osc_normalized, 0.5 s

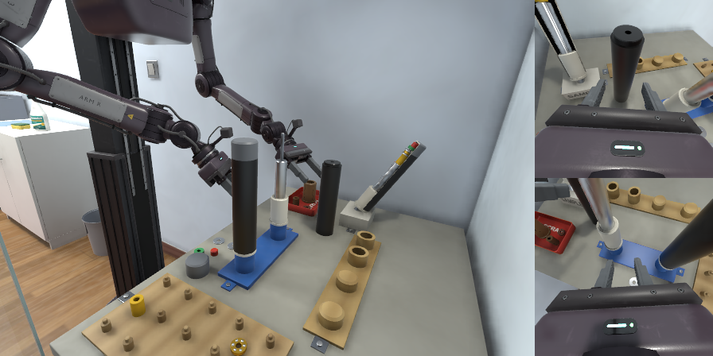R 375 -105 140, 67 13 -73, 18 -98 0, 36. L 533 67 157, 73 -46 -50, -53 -85 0, 66. Base. Camera 617 -699 420, -27 90 -34, 96 29 3

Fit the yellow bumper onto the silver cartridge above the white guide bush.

[-0.255, -0.300, -0.041, -0.008, 0.345, -0.441, 0.35, 0.003, 0.002, -0.002, 0.000, 0.000, 0.000, -0.20, 0.000, 0.000, 0.000]
